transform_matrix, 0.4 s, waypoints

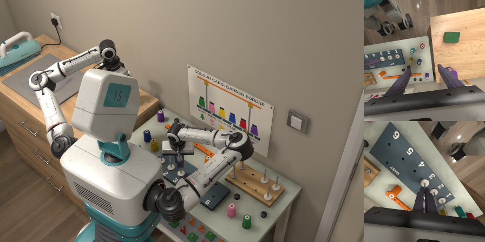R 394 -20 95, 15 9 -98, -54 84 0, 6. L 442 310 326, 9 -1 -100, 14 99 0, 90. Base. Camera -547 -761 1554, 57 43 -70, 56 -83 -6
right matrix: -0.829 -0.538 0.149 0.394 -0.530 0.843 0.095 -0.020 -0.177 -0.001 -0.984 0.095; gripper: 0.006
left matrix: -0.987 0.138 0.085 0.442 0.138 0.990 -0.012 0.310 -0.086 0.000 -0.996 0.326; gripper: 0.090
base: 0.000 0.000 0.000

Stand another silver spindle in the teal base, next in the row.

right matrix: -0.829 -0.538 0.150 0.394 -0.530 0.843 0.095 -0.020 -0.177 -0.001 -0.984 0.089; gripper: 0.000
